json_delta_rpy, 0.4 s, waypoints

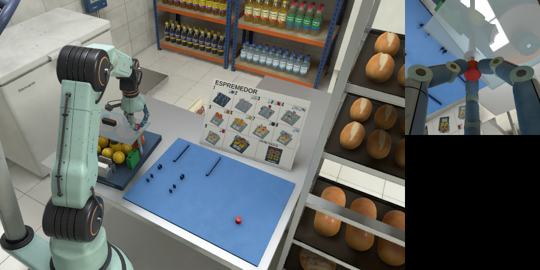R 432 185 197, 0 0 -100, 91 42 0, 15, tips 0 -15 145, 13 8 145, -15 8 146. Base. Camera -308 -531 1022, 65 37 -66, 50 -87 1

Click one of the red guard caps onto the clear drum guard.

{"arm": {"position": {"x": -1.7, "y": -1.0, "z": -12.0}, "rotation": {"roll": 0.2, "pitch": -1.8, "yaw": 0.0}, "grip": 0.00, "thumb": {"thumb_x": 0.0, "thumb_y": 19.8, "thumb_z": -11.8}, "index": {"index_x": -26.9, "index_y": -15.1, "index_z": -20.0}, "middle": {"middle_x": 28.0, "middle_y": -15.9, "middle_z": -21.0}}, "base": {"forward": 0.1, "left": -0.1, "turn_left": 0.0}}
